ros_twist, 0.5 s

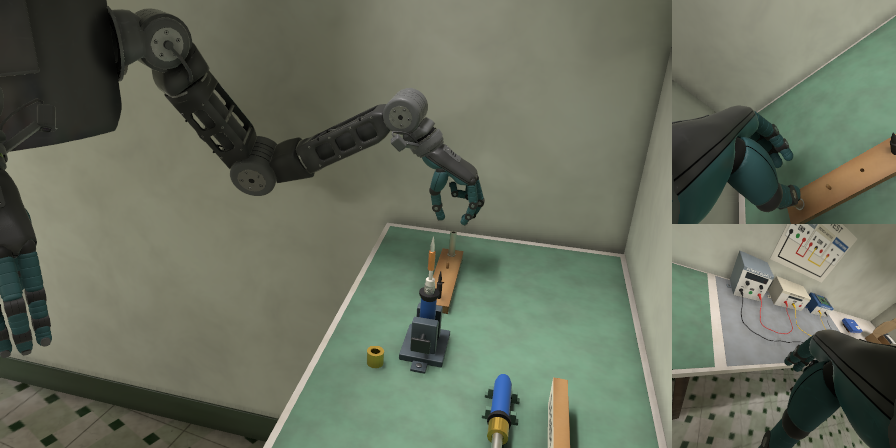R 605 -84 286, 0 0 -100, 100 0 0, 96, tips 15 -12 123, 21 106 124, 4 106 125, -13 107 122. L 403 676 122, 1 0 -100, -74 -67 -1, 30, tips 15 -24 124, 24 -69 126, 6 -70 126, -10 -40 66. Base. Camera 1217 -104 633, -76 48 -43, 53 85 0

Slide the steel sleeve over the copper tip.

right_twist: {linear: {x: 0.000, y: 0.000, z: 0.000}, angular: {x: 0.00, y: 0.00, z: 0.00}}
right_gripper: {position: 0.096}
right_thumb: {thumb_x: 0.000, thumb_y: 0.000, thumb_z: 0.000}
right_index: {index_x: 0.000, index_y: 0.000, index_z: 0.000}
right_middle: {middle_x: 0.000, middle_y: 0.000, middle_z: 0.000}
right_ring: {ring_x: 0.000, ring_y: 0.000, ring_z: 0.000}
left_twist: {linear: {x: -0.039, y: 0.046, z: -0.051}, angular: {x: 0.00, y: 0.00, z: 0.02}}
left_gripper: {position: 0.031}
left_thumb: {thumb_x: 0.000, thumb_y: 0.000, thumb_z: 0.000}
left_index: {index_x: 0.000, index_y: 0.000, index_z: 0.000}
left_middle: {middle_x: 0.000, middle_y: 0.000, middle_z: 0.000}
left_ring: {ring_x: 0.000, ring_y: 0.000, ring_z: 0.000}
cmd_vel: {linear: {x: 0.000, y: 0.000}, angular: {z: 0.000}}
